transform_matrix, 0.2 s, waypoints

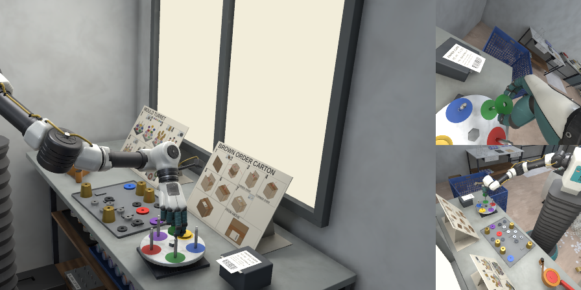R 244 -725 154, -1 1 -100, -64 -76 0, 42, tips 15 14 125, 24 72 126, 6 72 125, -10 41 61, -22 40 55. Base. Camera -786 -1403 827, 84 45 -31, 49 -87 7
matrix: 0.764 -0.645 -0.009 0.244 -0.645 -0.764 0.008 -0.725 -0.012 -0.001 -1.000 0.154; gripper: 0.042; thumb: 0.015 0.014 0.125; index: 0.024 0.072 0.126; middle: 0.006 0.072 0.125; ring: -0.010 0.041 0.061; little: -0.022 0.040 0.055
base: 0.000 0.000 0.000

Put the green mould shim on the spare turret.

matrix: 0.765 -0.644 -0.007 0.244 -0.644 -0.765 0.006 -0.726 -0.009 0.000 -1.000 0.123; gripper: 0.028; thumb: 0.014 0.019 0.124; index: 0.024 0.069 0.125; middle: 0.006 0.069 0.124; ring: -0.010 0.041 0.060; little: -0.021 0.040 0.056
